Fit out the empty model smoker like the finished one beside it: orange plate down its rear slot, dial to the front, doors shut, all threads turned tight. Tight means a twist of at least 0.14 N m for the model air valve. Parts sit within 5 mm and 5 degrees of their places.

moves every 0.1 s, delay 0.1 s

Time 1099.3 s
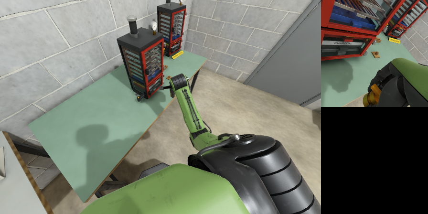C555 R518635370505600499503501600022t514527624i525564626m506565625r490537558e545626291 E478555

B479497560
B481498555
R500500500 B482498550
B484498545
B486498540
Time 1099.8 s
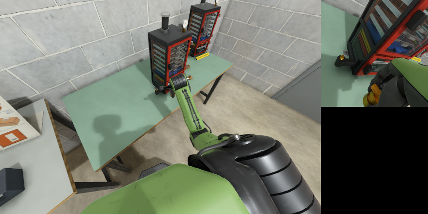C555 R518635370505600499503501600022t514527624i525564626m506565625r490537558e545626291 E478555

R500499499 B489498533
B491498527
R501500500 B493498522
B495498516
B497498510
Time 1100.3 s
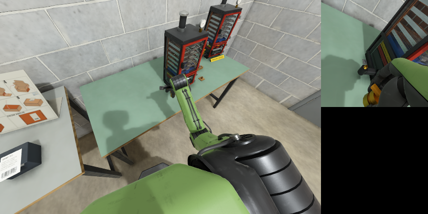C555 R518635370505600499503501600022t515527624i525564626m506565625r490537558e545626291 E478555

hold
hold
hold
hold
R498501511 B500500500
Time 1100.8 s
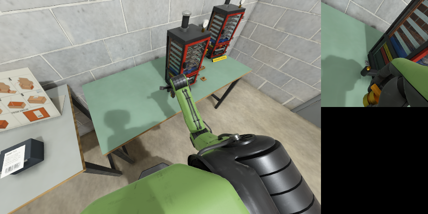C555 R518635370505600499503501600022t514527624i525564626m506565625r490537558e545626291 E478555

R496503525500499500500
R494504539
R493505548500498500500
R492505550500497500500
R492504546501497500500
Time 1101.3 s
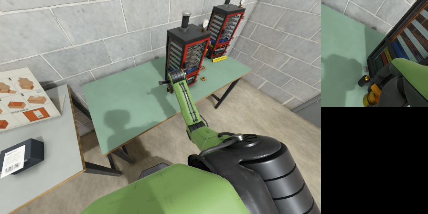C555 R516637384506600499502501600022t514527624i525564626m506565625r490537558e540621300 E478555

R494502535
R496500524501498500500
R497500513
hold
R500500501
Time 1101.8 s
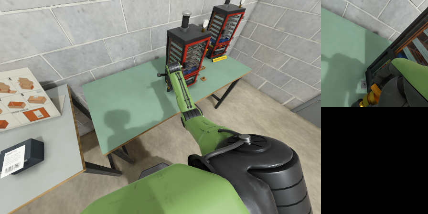C555 R513639400506600499498501600022t514527624i525564626m506565625r490537558e534613310 E478555

hold
hold
hold
R500505500500501501500
R500510500
R500513500499501501500
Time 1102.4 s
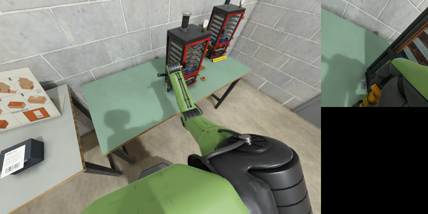C555 R513640401505600499499501600022t514527624i525564626m506565625r490537558e534613310 E478555

R500511500
R500507500
hold
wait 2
R500501500
R500503500
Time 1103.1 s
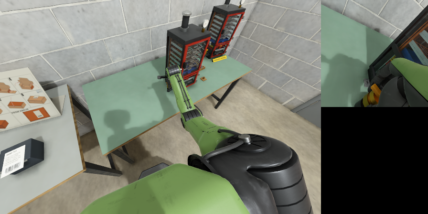C555 R513644401504600499499501600022t514527624i525564626m506565625r490537558e534614309 E478555

R500505500500501501500
R500505499
R500505499
hold
hold
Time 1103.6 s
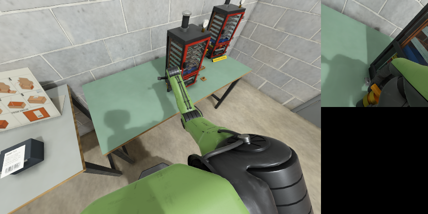C555 R513647401504600499500501600022t514527624i525564626m506565625r490537558e534614309 E478555

R500500499
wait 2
Rt502516496i498491498m500493498
Rt500501500i500499500m500499500
Rt500499500i500501500m500501500
Rt500498500i500502500m500502500
Rt500497499i500503499m500503499
Rt500494499i500508499m500507499r500500502
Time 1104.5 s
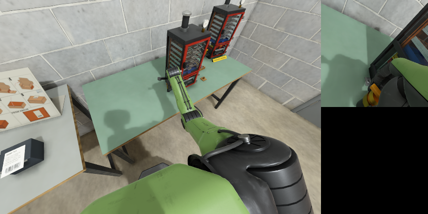C555 R513647401504600499500501600027t515525624i525567626m505567625r490537558e535614309 E478555

Rt500488500i499516499m500516500r500501504
Ri499512500m501511501r500501504
Ri499506500r500502504
Ri499500500r500502504
Rt501500500m500499500
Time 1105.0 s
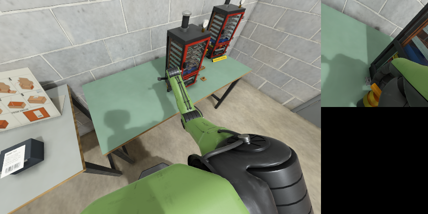C555 R513647401504600499500501600053t514513624i524581625m506581626r490539563e535614309 E478555

hold
hold
R499492501
R499484501
R500478501
R500477500500500499500
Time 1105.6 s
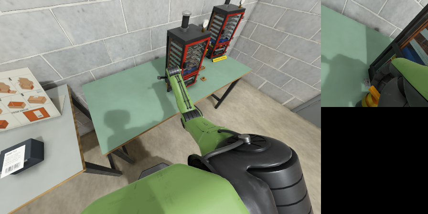C555 R513644401504600499500501600052t515513624i524581625m506580626r490540566e534614309 E478555

R500478500
R500482500
R500489500
hold
hold
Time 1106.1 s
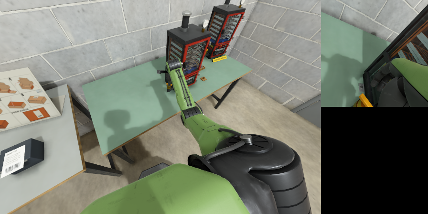C555 R513635401505600499500501600052t515513624i524581625m506580626r490540566e534611312 E478555

hold
Rt504502501i500503500m500501500
Rt529517499i501516499m500511501r500499507
Rt550540486i502537491m500535500r498508533
Rt548560468i502548481m499556489r495549553
Rt519568456i502542476m498556477r492593531
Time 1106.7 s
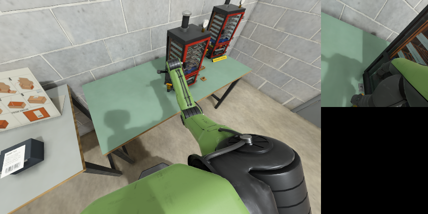C555 R513635401505600499500501600053t557539619i525608621m506605628r490542589e534611312 E478555

Rt488555462i501524482m498536477r494590500
Rt481530479i500511490m497520483r497559478
R506498505t490509495i499500500m497507494r496526484
Rt498494505i493478518m497482512r493504497
R508498505t496479512i490445529m496434517r494471508
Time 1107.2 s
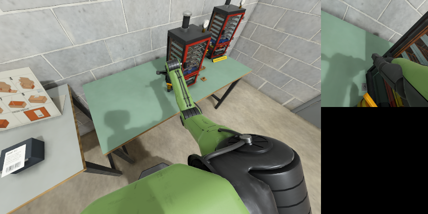C555 R512635400505600498498502600027t558602576i526640601m509649607r494625613e534612312 E478555

Rt485466512i493420521m497403486r494430492
Rt473457502i498431506m500421458r497422459
R503500500t471462494i500464498m500463457r501451447
Rt481477493i500490498m500492476r502486465
Rt491489497i500498499m501499491r501498490
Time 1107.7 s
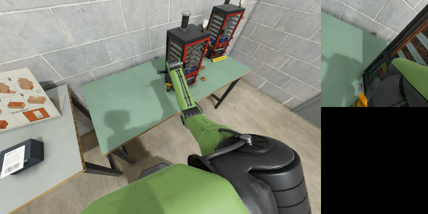C555 R513635401505600499500501600000t529551584i517553626m505544581r490540573e534611312 E478555

Rt496496498i500498499m501500495r500500496
R499501500502498499500t497497499i500496499
R498503500507494498500i500498500
R498505498511490496500i500497499r500500499
R497505496513488495500
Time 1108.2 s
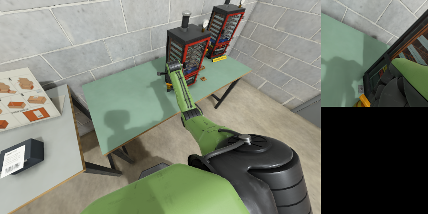C555 R512635401506600505495495600000t521544581i517549625m506544574r490540567e534613310 E478555

R497503495513487494500
R495502494514487494500
R495501492514488494500i500502501
R494500491514488494500
R495500491513490495500
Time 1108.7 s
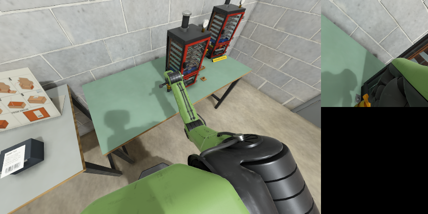C555 R511636399512594531471474592000t521544581i518546624m506544574r490540566e539621300 E478555

R495503492510492496500
R497507495506495497500
R497512499503497499500
R497512504
R496507510
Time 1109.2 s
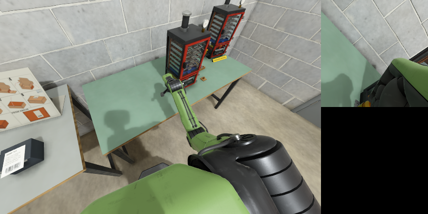C555 R509639397513589544460464584000t521544581i518548624m506544574r490540566e541626292 E478555

R496501514
R499500515
R505500513500501500500i499503501
R511500510500502500500i499504501
R514500504500503500500
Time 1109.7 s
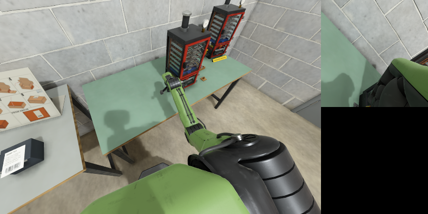C555 R510640403514589544461464585000t521544581i518546624m506544574r490540566e539624296 E478555

R516500500500503500500i499504501
R516500495
R515500492500502499500i499504501
R513500489500502500500
R511501486
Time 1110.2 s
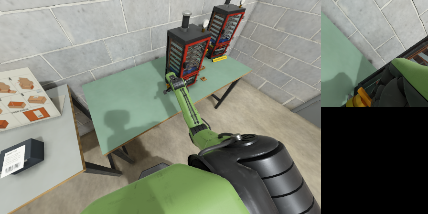C555 R517640402516589544464464586000t521544581i517550625m506544574r490540566e544624295 E478555

R506501485
R500501485500499500500
R493500488500498500500
R488501491499497500500i500501500
R485501497499497500500i500501500
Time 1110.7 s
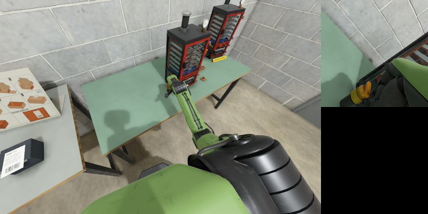C555 R517640396515589544464464586000t521544581i517550625m506544574r490540566e548626290 E478555

R484500501500497500500
R484500505500497500500
R485499508i499503501
R488499511500498500500
R491500513
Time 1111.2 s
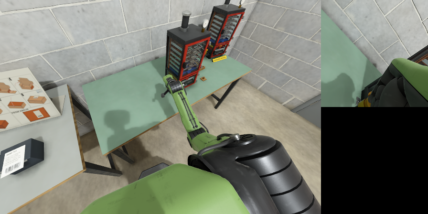C555 R510641398513589544460464584000t521544581i518546624m506544574r490540566e542626291 E478555

R495500514500500500500i499505501
R501500515500501500500
R508500512500502500500i499505501
R513501507500503500500
R512501502i499506502
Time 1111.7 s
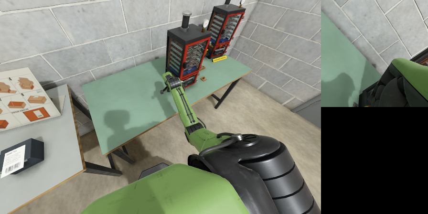C555 R510641404514589544461464585000t521544581i517546624m506544574r490540566e539623296 E478555

R507501500i499506502
R503500500
hold
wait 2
Ri500499500
R501500500
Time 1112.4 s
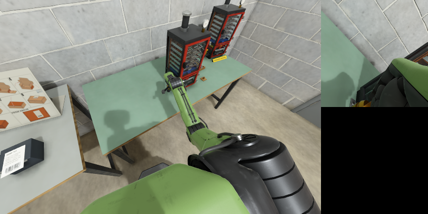C555 R512641404515589543462464585000t521544581i517552626m506544574r490540566e541623296 E478555

R501500500500500500500i500499499
hold
hold
R501499500i500497499
R504499499500501500500i500496499
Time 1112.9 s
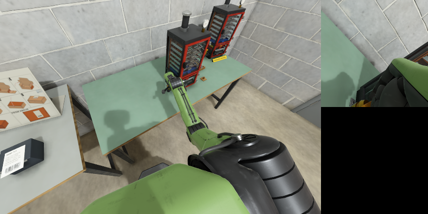C555 R513641404515589543462464586000t521544581i517552625m506544574r490540566e541623296 E478555

R509499497
R512500493501502500500i500496499
R513500490
R511500488500502500500i501495499
R508500486
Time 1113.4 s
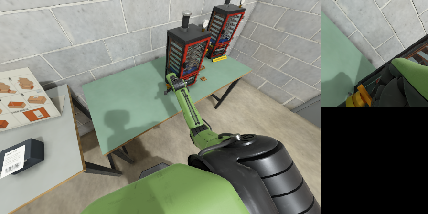C555 R517641402516588544464463586000t521544581i517551626m506544574r490540566e545624294 E478555

R503501485500500500500
R497501486500499500500i501493498
R491500490500498500500
R486500495500497500500
R484500499500497500500
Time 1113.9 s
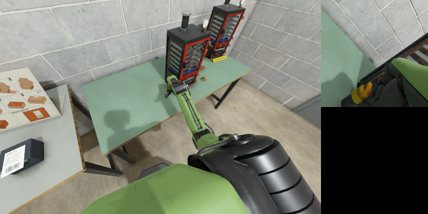C555 R517641396515589544463464586000t521544581i518545624m506544574r490540566e548626290 E478555

R484500503500497500500i500499500
R485500506
R486500509500498500500i499502501
R489500512i500501500
R492500514
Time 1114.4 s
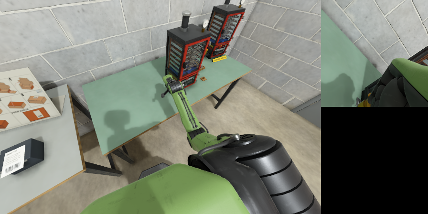C555 R510641398513589544460464584000t521544580i518543623m506544574r490540566e542626291 E478555

R498500514i499505502
R505500513500502500500i498507503
R511500510500503500500i498507503
R514500505500503500500
R515500500500503500500i499504501
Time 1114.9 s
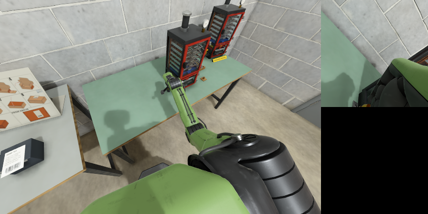C555 R511641404514589544462464585000t521544581i517547624m506544574r490540566e540623296 E478555

R516501496i499504501
R515500493500502500500
R513501489500502500500i499503501
R510501487
R506501485i500499500
